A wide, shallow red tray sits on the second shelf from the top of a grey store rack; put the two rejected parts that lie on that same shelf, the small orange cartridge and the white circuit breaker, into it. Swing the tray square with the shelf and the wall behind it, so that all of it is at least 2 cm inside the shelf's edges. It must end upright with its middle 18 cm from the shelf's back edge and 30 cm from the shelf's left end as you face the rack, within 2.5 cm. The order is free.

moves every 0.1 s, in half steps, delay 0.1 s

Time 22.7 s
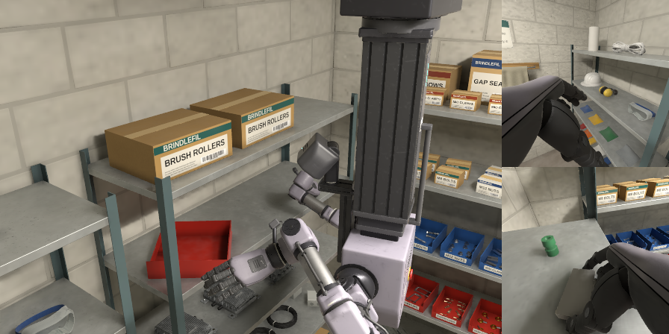C522 R559753788467577555589506546049t513504624i525591626m505544572r489540563l473538557e599747690 L477676507442572537573526563096t515512623i526395624m505394625r484394622l460398603e552673434

R484454489496494499500t506547490i496453490m500500497r500500497l500500498
R458448473491484502500t509546490m500500497l500500498
R432458455485476502500t510545491i496454491m500500497r500500497l500500498
R418466440482470503500t509543492i496456492m500500497r500501497l500500498
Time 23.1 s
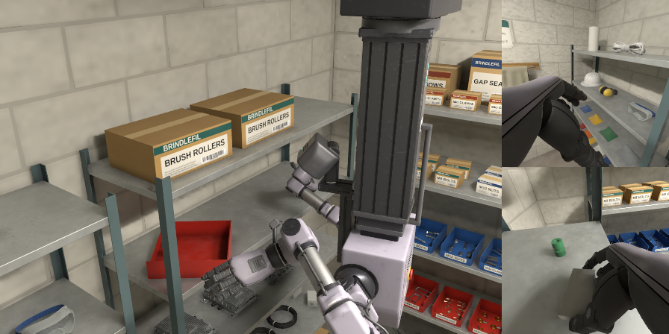C522 R551744782461580546584510554048t511505624i525592625m505544568r489540560l473538555e594745691 L477676507442572537573526563096t515512623i526395624m505394625r484394622l460398603e552673434

R418470438483468501500t509540493i496458493m500500497l500501498
R421474435483468501500t508539494i496460494m500500497r500501498l500501498
R420476432483466501500t508538494m500500497r500501498l500501498
R420474431483466501500
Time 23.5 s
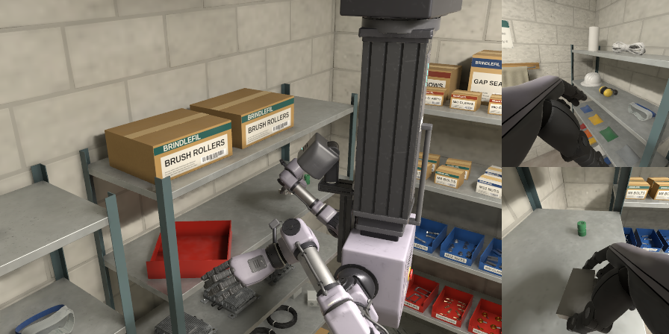C522 R536739770453583529571517568049t514505624i525592625m505544565r488541557l473538553e586744689 L477676507442572537573526563096t515512623i526395624m505394625r484394622l460398603e552673434

R423474429485466502500t506540493m500501498r500501499l500501499
R422476431485464502500i496459493r500502499l500501499
R420480431487464502500
R415482435489464503500
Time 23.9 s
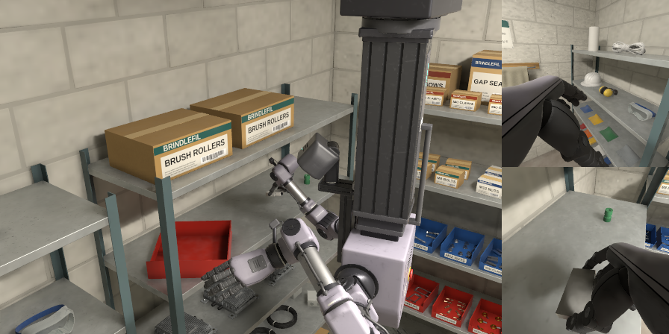C522 R517734752447585504549527583049t514504624i525592625m505545563r488543555l472540551e571743685 L477676507442572537573526563096t515512623i526395624m505394625r484394622l460398603e552673434

R412486436491464503500
R410488438492464506500
R412488436492466506500
R414490439494466505500
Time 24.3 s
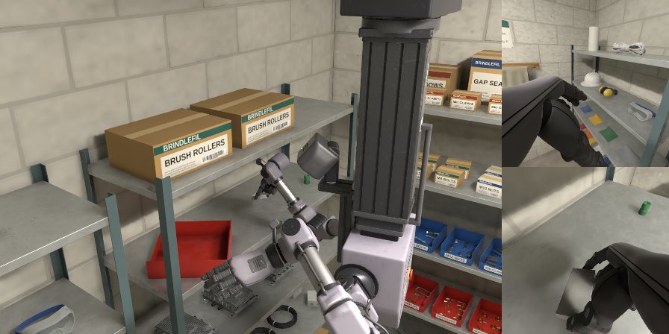C522 R498732738446583485526533591049t514504624i525592625m505545563r488543555l472540551e559740678 L477676507442572537573526563096t515512623i526395624m505394625r484394622l460398603e552673434

R412490438496466505500
R411494434498466506500
R414494433500466506500
R414492431502466507500
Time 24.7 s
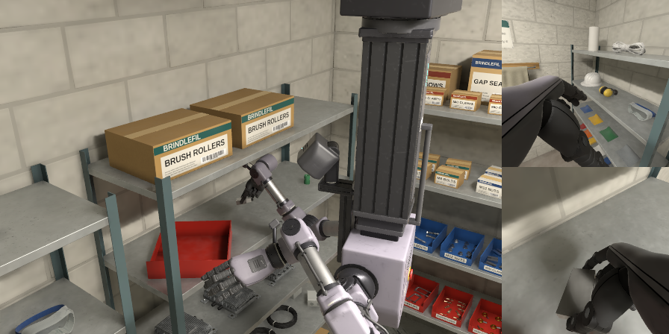C522 R482730726448581472504535594049t514504624i525592625m505545563r488543555l472540551e550738672 L477676507442572537573526563096t515512623i526395624m505394625r484394622l460398603e552673434

R417492429503466505500t507539494i496460494l500501500
R422490425505466506500
R423490421506466508500
R428490418508466509500t506540493i496458493
